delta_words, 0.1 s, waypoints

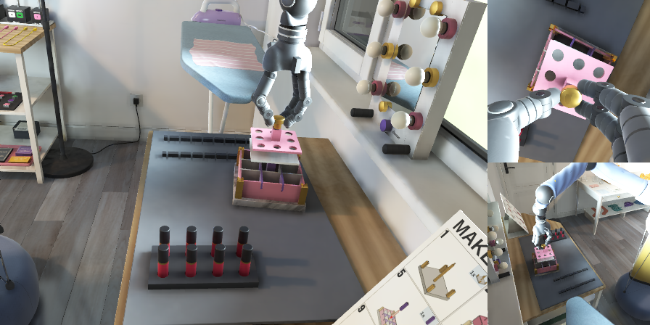R 121 365 865, 0 100 0, 93 0 36, 18, tips 0 -21 176, 15 20 178, -15 19 177. Base. Camera 1337, 5 50 87, 99 -11 0

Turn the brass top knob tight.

R up 1 away 1 cw 14 close 15t500514495i500490497m500493498 B500500500
